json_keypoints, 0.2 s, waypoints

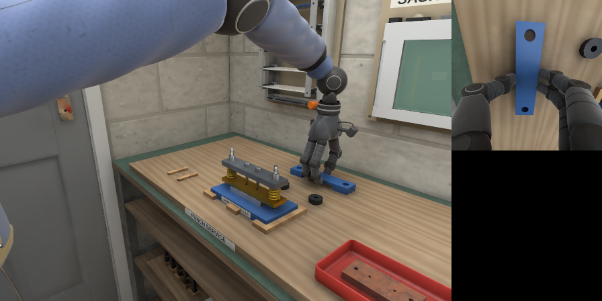R 961 118 809, -2 -1 -100, -94 -34 3, 38, tips 0 -30 176, 15 30 178, -15 30 178. Camera 450 -556 1170, 29 90 -34, 95 -32 -2
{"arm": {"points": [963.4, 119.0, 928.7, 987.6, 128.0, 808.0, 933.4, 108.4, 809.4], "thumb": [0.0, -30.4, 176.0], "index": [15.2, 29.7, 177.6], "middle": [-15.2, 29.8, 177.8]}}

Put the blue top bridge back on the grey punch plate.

{"arm": {"points": [963.5, 118.7, 947.1, 980.7, 125.5, 826.7, 940.4, 110.9, 827.7], "thumb": [0.0, -4.3, 166.3], "index": [15.2, 7.8, 170.5], "middle": [-15.2, 9.0, 171.7]}}
